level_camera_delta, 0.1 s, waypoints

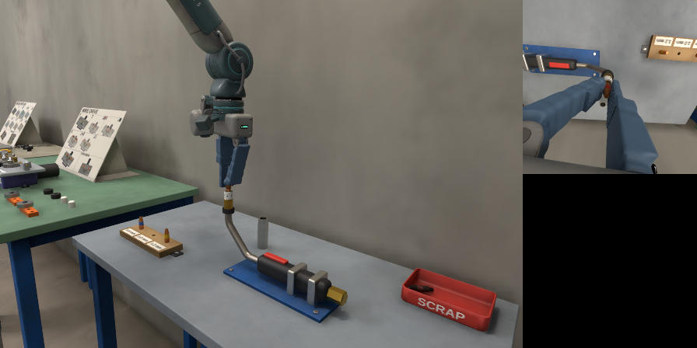R -69 180 701, -1 100 0, -60 -1 80, 10. Camera 369, 1 22 97, 100 -2 0

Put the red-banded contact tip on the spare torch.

R504501499500614499490
